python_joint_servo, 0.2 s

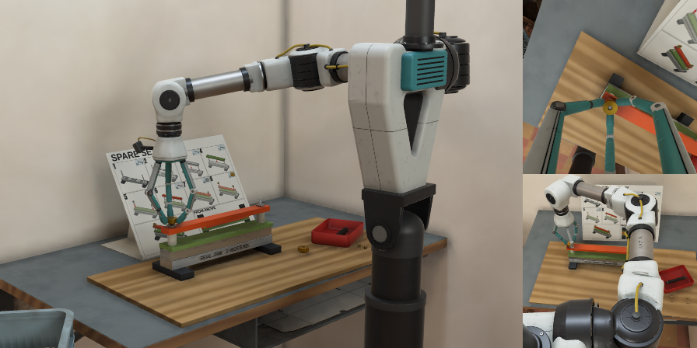R joints 86 13 -98 64 -90 80 -30, 598 32 151, 0 0 -100, -15 -99 0, 24, tips 0 -18 199, 16 10 199, -16 10 199. Torso joints 466. Base. Camera -739 1330 674, 62 -76 -22, -77 -63 0
arm.servo_j([1.504, 0.232, -1.710, 1.123, -1.572, 1.404, -0.524])
arm.gripper.move(0.024)
arm.move_thumb(0.000, -0.018, 0.199)
arm.move_index(0.016, 0.010, 0.199)
arm.move_middle(-0.016, 0.010, 0.199)
torso.move(0.466)
base.move(0.000, 0.000, 0.000)

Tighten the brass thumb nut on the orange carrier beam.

arm.servo_j([1.502, 0.233, -1.704, 1.120, -1.572, 1.408, 0.135])
arm.gripper.move(0.009)
arm.move_thumb(0.000, -0.004, 0.194)
arm.move_index(-0.004, 0.000, 0.192)
arm.move_middle(0.004, -0.003, 0.191)
